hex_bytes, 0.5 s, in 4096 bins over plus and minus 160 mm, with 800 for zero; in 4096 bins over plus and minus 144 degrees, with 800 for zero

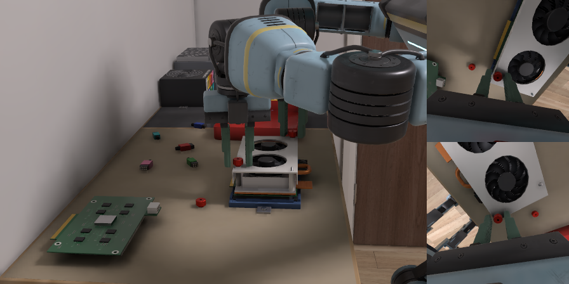R 148 330 1076, -1 100 1, -90 -1 43, 26. L 31 331 922, 0 100 0, 100 0 1, 26. Base. Camera 409, -1 31 95, 100 4 0

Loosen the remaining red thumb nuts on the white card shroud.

7F68048008037FCA9AC2C8028027F97FF800A99C2B800800800
